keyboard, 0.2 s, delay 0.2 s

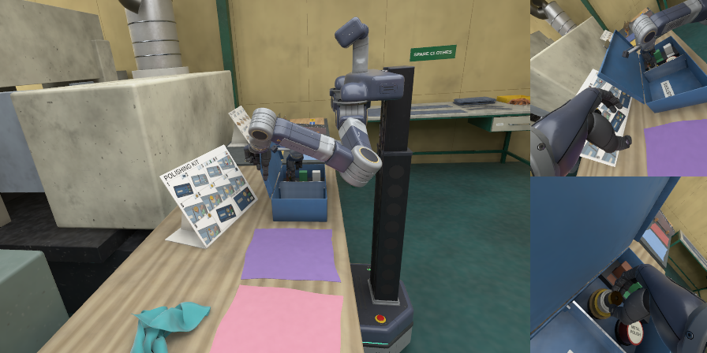R 89 514 1336, 0 100 0, -9 0 100, 21, tips 15 27 124, 24 64 125, 6 63 126, -10 43 56, -22 42 51. L -32 337 949, -3 98 17, 19 18 -97, 55, tips 15 -12 124, 24 -82 125, 6 -82 125, -10 -40 66, -21 -40 60. Base. Camera 603, -3 35 94, 100 8 0

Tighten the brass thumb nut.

R> z5 thumb 0 -4 0 index 0 3 0 middle 0 4 0
